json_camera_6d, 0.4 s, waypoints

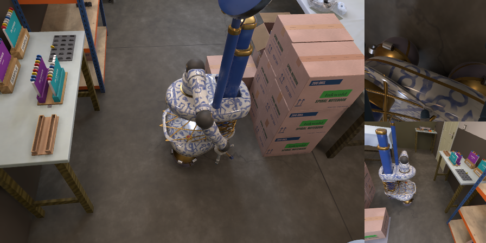R 258 196 1951, 2 19 98, -96 28 -4, 142, tips 0 -97 138, 83 48 137, -84 48 137. Base. Camera 1915, 6 -59 -80
{"arm": {"position": [0.258, 0.196, 1.951], "rotation": [0.285, 0.940, -0.187, -0.958, 0.283, -0.037], "gripper": 0.142, "thumb": [0.000, -0.097, 0.138], "index": [0.083, 0.048, 0.137], "middle": [-0.084, 0.048, 0.137]}, "base": [0.000, 0.000, 0.000]}

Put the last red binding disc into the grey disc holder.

{"arm": {"position": [0.257, 0.203, 1.946], "rotation": [0.287, 0.939, -0.188, -0.958, 0.285, -0.037], "gripper": 0.142, "thumb": [0.000, -0.097, 0.138], "index": [0.083, 0.048, 0.137], "middle": [-0.083, 0.049, 0.138]}, "base": [0.000, 0.000, 0.000]}
